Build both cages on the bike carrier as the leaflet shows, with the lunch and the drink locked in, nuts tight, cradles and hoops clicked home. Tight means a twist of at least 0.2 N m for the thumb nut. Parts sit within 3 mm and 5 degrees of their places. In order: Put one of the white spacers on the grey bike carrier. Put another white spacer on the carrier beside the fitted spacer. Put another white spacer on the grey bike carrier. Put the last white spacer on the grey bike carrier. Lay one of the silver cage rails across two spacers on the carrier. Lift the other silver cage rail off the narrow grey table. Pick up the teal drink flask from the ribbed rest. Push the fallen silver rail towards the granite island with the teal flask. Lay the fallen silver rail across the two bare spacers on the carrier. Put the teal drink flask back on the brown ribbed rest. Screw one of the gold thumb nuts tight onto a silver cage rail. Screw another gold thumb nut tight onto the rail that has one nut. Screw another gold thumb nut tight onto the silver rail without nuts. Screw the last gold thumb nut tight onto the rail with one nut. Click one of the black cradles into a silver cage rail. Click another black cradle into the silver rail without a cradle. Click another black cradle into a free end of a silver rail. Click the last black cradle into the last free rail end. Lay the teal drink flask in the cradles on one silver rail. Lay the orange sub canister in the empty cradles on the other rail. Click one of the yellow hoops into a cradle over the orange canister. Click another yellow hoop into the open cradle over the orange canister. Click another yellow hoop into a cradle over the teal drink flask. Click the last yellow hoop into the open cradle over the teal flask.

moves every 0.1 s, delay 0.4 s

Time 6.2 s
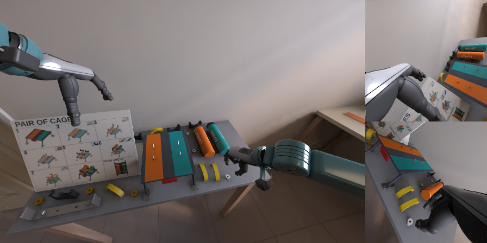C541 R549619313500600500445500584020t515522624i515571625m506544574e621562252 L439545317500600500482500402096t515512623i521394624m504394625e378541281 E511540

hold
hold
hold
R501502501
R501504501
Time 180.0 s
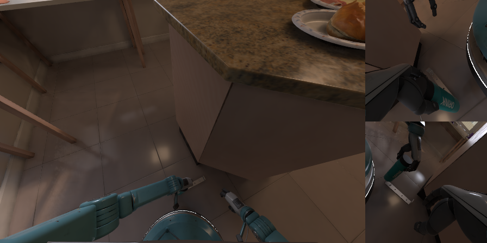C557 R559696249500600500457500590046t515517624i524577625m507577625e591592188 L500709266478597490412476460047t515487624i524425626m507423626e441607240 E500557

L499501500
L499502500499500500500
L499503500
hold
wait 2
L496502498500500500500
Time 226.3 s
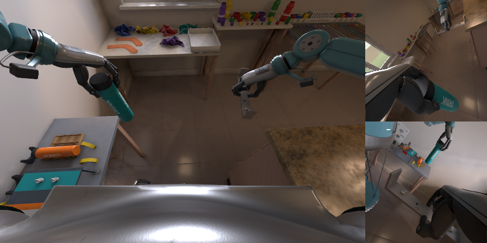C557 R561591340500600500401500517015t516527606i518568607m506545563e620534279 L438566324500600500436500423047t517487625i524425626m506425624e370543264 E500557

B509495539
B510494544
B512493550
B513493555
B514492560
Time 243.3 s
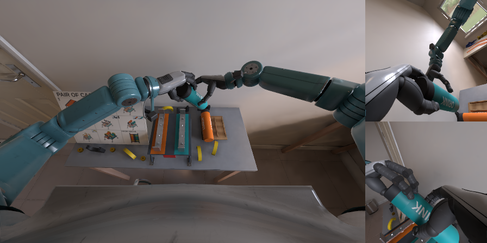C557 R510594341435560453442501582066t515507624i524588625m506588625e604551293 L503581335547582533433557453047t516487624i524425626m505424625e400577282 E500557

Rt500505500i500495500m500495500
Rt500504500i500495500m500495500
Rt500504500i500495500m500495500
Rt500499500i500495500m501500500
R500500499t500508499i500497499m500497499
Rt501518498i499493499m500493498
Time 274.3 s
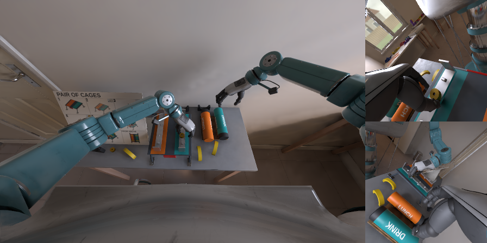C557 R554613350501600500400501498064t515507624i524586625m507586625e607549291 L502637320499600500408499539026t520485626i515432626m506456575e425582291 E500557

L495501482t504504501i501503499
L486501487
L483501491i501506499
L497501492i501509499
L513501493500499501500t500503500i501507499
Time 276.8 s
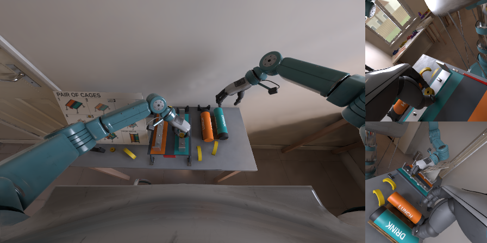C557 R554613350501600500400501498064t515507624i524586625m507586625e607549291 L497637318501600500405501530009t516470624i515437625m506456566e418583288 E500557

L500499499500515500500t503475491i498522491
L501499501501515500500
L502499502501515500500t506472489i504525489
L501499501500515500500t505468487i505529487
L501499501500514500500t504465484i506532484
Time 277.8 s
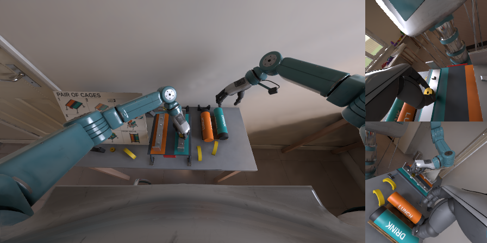C557 R554613350501600500400501498064t515507624i524586625m507586625e607549291 L497637318500600500434500576008t518469624i515438625m506455562e432578295 E500557

L502499500500515500500
L502499500500515500500
L502499500500515500500
L502499500500515500500
L502499500501516500500
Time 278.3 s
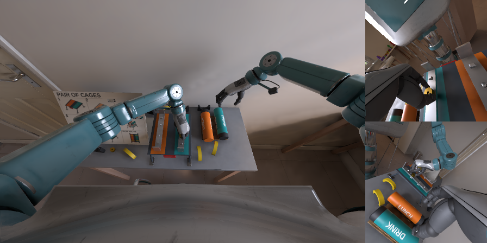C557 R554613350501600500400501498064t515507624i524586625m507586625e607549291 L497637318500600500458500591008t518469624i516438625m506455562e440575297 E500557

L502499500501516500500t499467485e515489505
L502499499500514500500
L502499499500509500500
hold
hold
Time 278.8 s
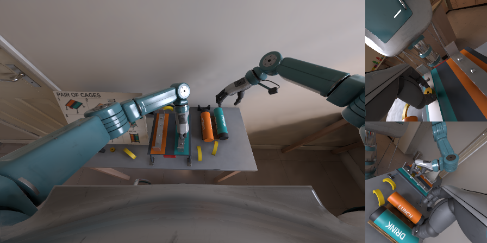C557 R554613350501600500400501498064t515507624i524586625m507586625e607549291 L497637318500600500485500599008t518469624i516438625m506455562e447572299 E500557

L500500500
hold
Lt499467485
hold
L500500500
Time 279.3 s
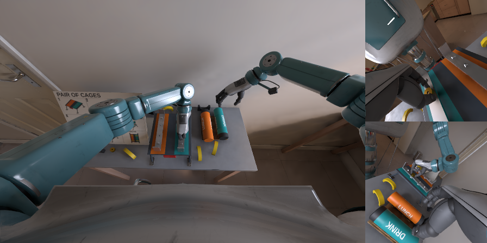C557 R554613350501600500400501498064t515507624i524586625m507586625e607549291 L497637318500600500496500600008t517469624i516438625m506455562e449571299 E500557

hold
hold
hold
Lt502469487
L503500499t501485495i502516494
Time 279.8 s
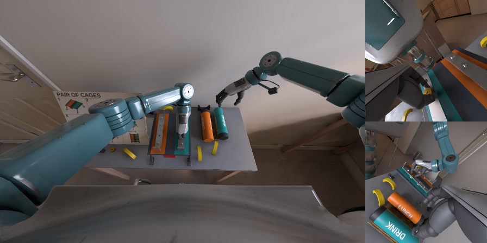C557 R554613350500600500400500498064t515507624i524586625m507586625e607549291 L496637318500600500496500600007t514469624i516438625m506455562e449571299 E500557

L504499499t501500500i500499500
L504499499t500501500
Lt500501500i500498500
Lt499501500i500499500
Lt499502499i500498500
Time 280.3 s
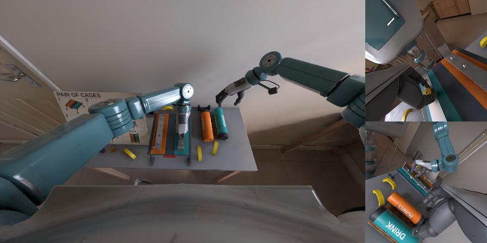C557 R554613350501600500400501498064t515507624i524586625m507586625e607549291 L497637318500600500496500600008t514470624i516438625m506455562e449571299 E500557

Lt499506499i500493500m500501505
Lt499506499i499492500m500502507
Lt500504500i499495500m500502508
L500500500t500501501i499500500m500500506
Lm500499505
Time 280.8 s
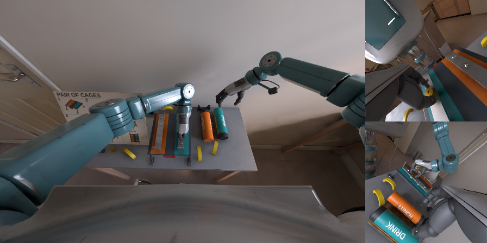C557 R554613350500600500400500498064t515507624i524586625m507586625e607549291 L497636318500600500496500600014t515474624i516434625m506455562e450571299 E500557

hold
hold
L500500500500499500500m500500501
L500500500500493500500m500500501e493499502
L500501500500485500500
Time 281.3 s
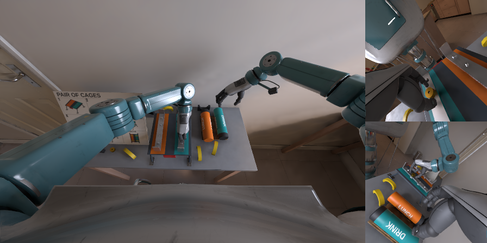C557 R554613350500600500400500498064t515507624i524586625m507586625e607549291 L498636318500600500495500600020t514478624i515429625m506457572e450571299 E500557

L499501500500473500500
L499501499500462500500
L499500500500456500500t501499500
L500500500500455500500e455512488
L500500500500455500500
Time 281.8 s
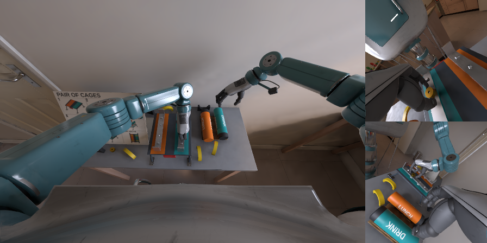C557 R554613350500600500400500498064t515507624i524586625m507586625e606549291 L498637318500600500480500598020t514478625i515429625m506456574e443572299 E500557

L500500500500455500500
L500501500500455499500
L500500500500455499500
L500500499499455499500
L500500499499456499500
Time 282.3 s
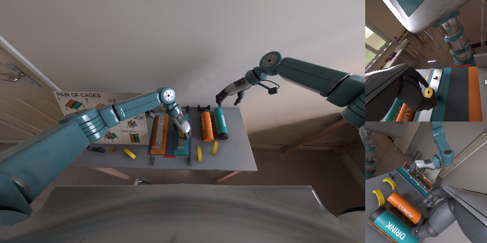C557 R554613350500600500400500498064t515507624i524586625m507586625e606549291 L497637318499600501415499553019t515477625i515429625m506456574e421579292 E500557

L500500499500456500500
L501500500500455500500
L500500501500454500500
L500500501501454500500t500497500i500502500
L500500501501455500500t500494500i500504500
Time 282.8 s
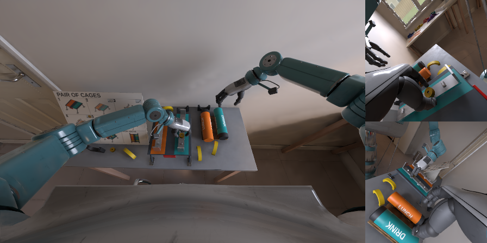C557 R554613350500600500400500498064t515507624i524586625m507586625e607549291 L497637318500600500403500474019t515477625i515429625m506456574e409585281 E500557

L500500500500458500500i500504500
L500500500500473501500t500495500i500504500
L500501500t500495500i500504500
L500501500500498501500t500495500i500504500
L500501500t500499500i500501500
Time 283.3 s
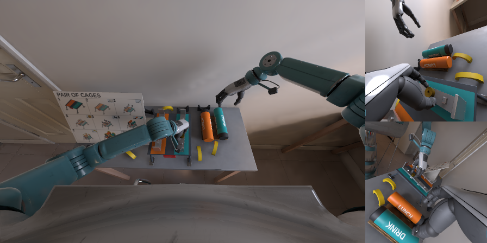C557 R554613350500600500400500498064t515507624i524586625m507586625e607549291 L497637318501600500454500411015t515474625i515431625m506456574e420599268 E500557

Lt500496498i500504499
Lt501492497i501508498m500500497
Lt501489497i501510497
L500501500m500500497
L500501501m500500497
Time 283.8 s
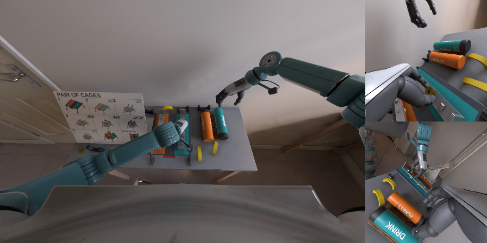C557 R554613350500600500400500498064t515507624i524586625m507586625e606549291 L497637318500600500469500405009t515470624i515434625m506456574e422600267 E500557

Lm500500497
Lm500500497
L500501500m500500497
hold
L500501500500504500500t502481494i503517495m500500497
L500501500500512500500t503470487i505528488
L500501500500518500500t504465484i506532485m500499497
L500501500500520500500
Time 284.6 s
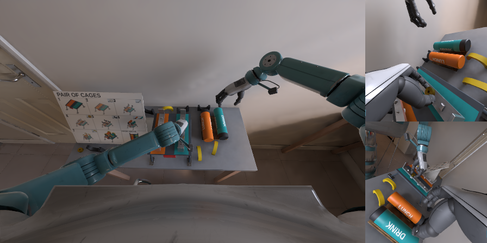C557 R554613350500600500400500498064t515507624i524586625m507586625e607549291 L498637318500600500469500405009t515470624i515435625m507456567e422600267 E500557

L500501501500520500500i506532485m500499498
L500501501500520500500
L500501501500520500500i506532485
L500501501500520500500
L501501500500520500500
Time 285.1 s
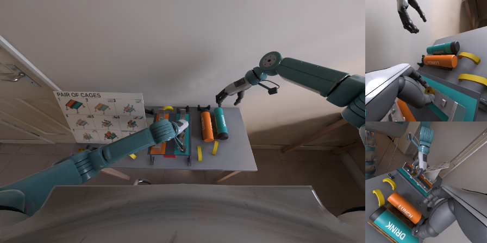C557 R554613350500600500400500498064t515507624i524586625m507586625e607549291 L498637318500600500446500416007t516468624i515436625m507455564e416596271 E500557

L501501500499520500500e492484515
L501501500499520500500
L501501500500520500500
L501501500500520499500
L501501500499520500500
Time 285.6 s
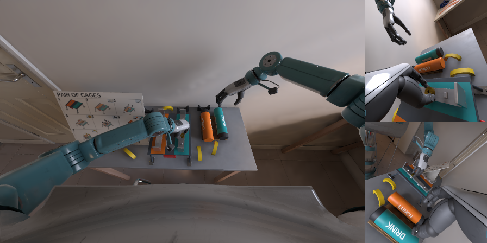C557 R554613350501600500400501498064t515507624i524586625m507586625e607549291 L497637318500600501419500441008t516468624i516436625m507455563e411589277 E500557

L501501500499520500500
L501501500500520500500
L501501500500520500500
L501501500500520500500
L501501499500520500500
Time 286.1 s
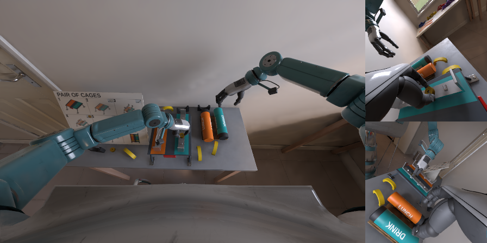C557 R554613350501600500400501498064t515507624i524586625m507586625e607549291 L497637318500600500404500474008t516468624i516436625m507455563e409583284 E500557

L501501499500521500500
L501501499499521500500
L501501499499520500500
L501501499500520500500
L501501499500520500500
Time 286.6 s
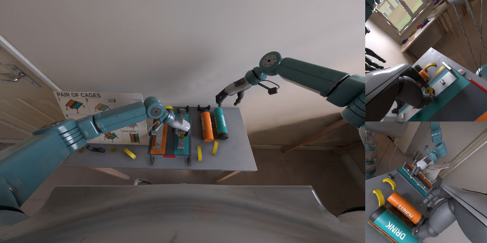C557 R554613350501600500400501498064t515507624i524586625m507586625e607549291 L497637318500600501400500510008t516468624i516436625m507455563e413579289 E500557

L501501499500520501500
L501501499500520501500
L501501499500521500500
L501501499500521500500
L501501499500520500500
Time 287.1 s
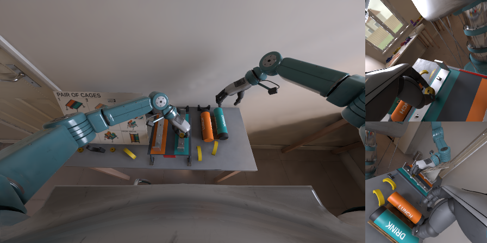C557 R554613350501600500400501498064t515507624i524586625m507586625e607549291 L497637318500600500410500545008t516468624i516436625m507455563e421577293 E500557

L501501499500520501500
L501501499500520501500
L501501499500520501500
L500501499500520500500
L500501499500520500500
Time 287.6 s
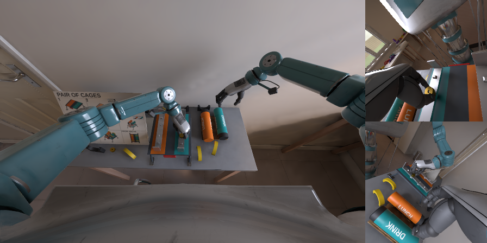C557 R554613350501600500400501498064t515507624i524586625m507586625e607549291 L497637318501600500432500574008t516468624i516436625m507455563e431575297 E500557

L501501498500520501500
L501501498500521501500
L500501499500521500500
L500501499500520500500
L500501499500515501500
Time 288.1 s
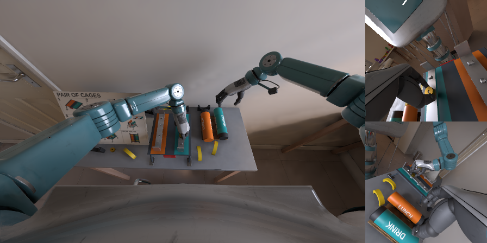C557 R554613350501600500400501498064t515507624i524586625m507586625e606549291 L497637318500600500463500593008t516468624i516436625m507455563e441572299 E500557

L500501499500508501500
hold
hold
hold
Lt501474490i504525490
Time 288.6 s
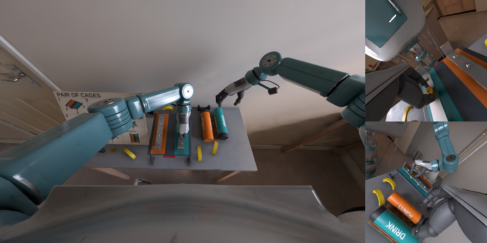C557 R554613350500600500400500498064t515507624i524586625m507586625e606549291 L497637318500600500494500600008t517468624i516436625m507455563e450570299 E500557

L500500498t500491498i501509498
Lt500501500i500499500
L500500499t500501500
Lt500501500i500498500
Lt500501500i500498500
Lt500506499i500494500m500501502
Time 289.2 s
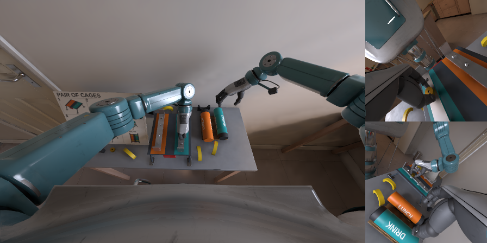C557 R554613350500600500400500498064t515507624i524586625m507586625e606549291 L497637318500600500495500600010t516470625i516436625m507455563e450570299 E500557

Lt500507499m500501505
Lt499507499i499497500m500502507
Lt499502500m500501507
Lm500500506
Lm500499504
Lm500500502
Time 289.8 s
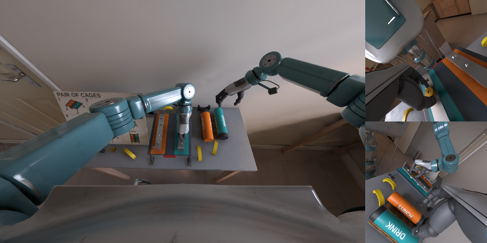C557 R554613350500600500400500498064t515507624i524586625m507586625e606549291 L498637318500600500495500600019t516477624i516429625m507456566e450570299 E500557

Lm500500502
hold
hold
hold
hold
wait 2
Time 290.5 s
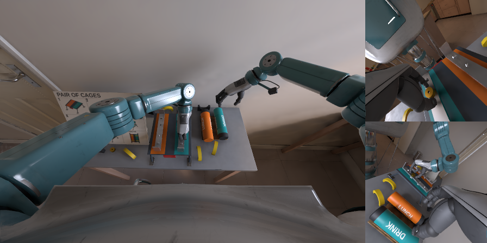C557 R554613350500600500400500498064t515507624i524586625m507586625e606549291 L498637318500600500495500600020t515478624i515429625m507457574e450570299 E500557

L500500500500493500500e493499502
L500500499500485500500
L499500500500473500500
L500500500500462500500
L499500500500456500500
L499500500500455499500e453511489
L500500500500455499500
L500500500500455500500
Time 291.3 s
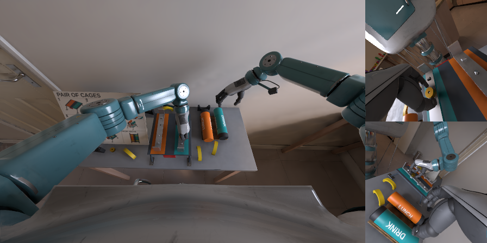C557 R554613350500600500400500498064t515507624i524586625m507586625e606549291 L498637318499600500459499591020t515478624i515429625m507457574e439573299 E500557

L500501499500455500500
L500500499500455499500
L500500500500455499500
L500500500499455499500
L501500499499456499500
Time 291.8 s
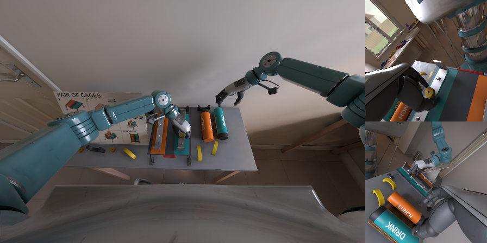C557 R554613350500600500400500498064t515507624i524586625m507586625e606549291 L497637318499600501405499530020t515478624i515429625m507457574e417578291 E500557

L501500500500455500500
L500500501501455500500
L500500501501455500500t500498500i500502500
L500500501500454500500t500496500i500504500
L500500501500457500500
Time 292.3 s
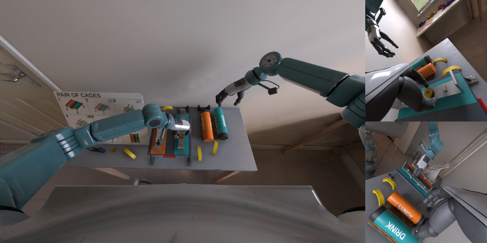C557 R554613350500600500400500498064t515507624i524586625m507586625e607549291 L498637318500600499413499451020t515478624i515429625m507457574e409586280 E500557

L500501500500473501500t500496500i500504500
L500501499500490501500t500497500i500504500
L499501500t500497500i500504500
Lt500497500i500499500
L500501500500500501500t499501500i500501500
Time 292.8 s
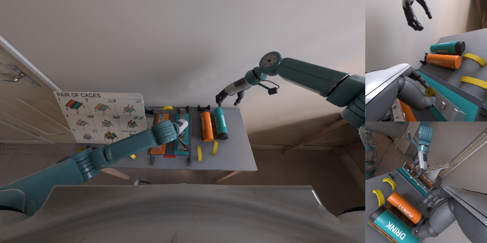C557 R554613350500600500400500498064t515507624i524586625m507586625e606549291 L498637318501600500467500406014t515474624i515433625m507457574e421599269 E500557

Lt500498500i501505499m500500499
L500500500500505500500t500489497i502515496m500500497
L500500500500512500500t502476492i504526491
L500501499500518500500t503467485i506534484m500500497e484490510
L499500500500520500500t503470488i506530487m500500497
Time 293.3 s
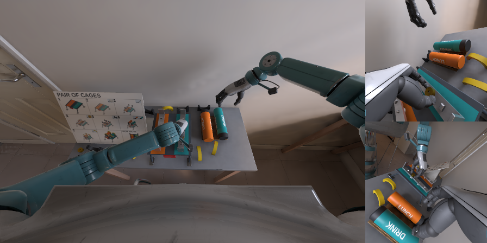C557 R554613350500600500400500498064t515507624i524586625m507586625e606549291 L498637318500600500469500405012t515472624i515433626m507457574e422599269 E500557

L499500500500520500500t502468486i506532485m500500497
L499500501500520500500m500500497
L499500501500520500500t501469486m500500497
L498500501500519500500m500500497
L498500501500519500500
